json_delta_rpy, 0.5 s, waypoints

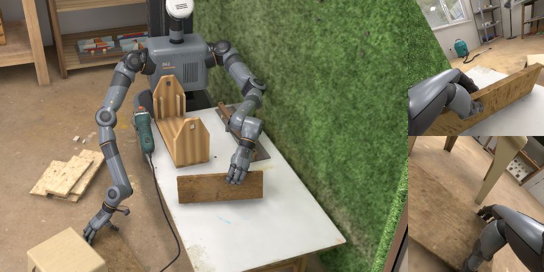R 607 -460 15, -2 3 -100, 37 -93 -3, 96, tips 17 -26 116, 30 113 119, 6 112 122, -18 112 118. L 797 49 413, 4 -38 -92, -95 29 -16, 10, tips 17 -31 124, 25 -58 124, 6 -57 124, -13 -56 121. Base. Camera 2218 -428 1711, -78 20 -59, 24 97 1

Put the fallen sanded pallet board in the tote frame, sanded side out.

{"right": {"position": {"x": -46.6, "y": 4.5, "z": -4.3}, "rotation": {"roll": 0.0, "pitch": 0.2, "yaw": -4.3}, "grip": 0.74, "thumb": {"thumb_x": 0.1, "thumb_y": 35.4, "thumb_z": 10.8}, "index": {"index_x": -1.0, "index_y": -17.8, "index_z": 5.3}, "middle": {"middle_x": 0.0, "middle_y": -15.0, "middle_z": 3.0}, "ring": {"ring_x": 0.0, "ring_y": -5.7, "ring_z": 1.9}}, "left": {"position": {"x": -0.1, "y": -1.0, "z": 0.5}, "grip": 0.00, "thumb": {"thumb_x": 4.1, "thumb_y": -35.1, "thumb_z": -15.1}, "index": {"index_x": -1.0, "index_y": 17.0, "index_z": -7.1}, "middle": {"middle_x": 0.0, "middle_y": 14.8, "middle_z": -8.7}, "ring": {"ring_x": -1.0, "ring_y": 3.9, "ring_z": -1.7}}}
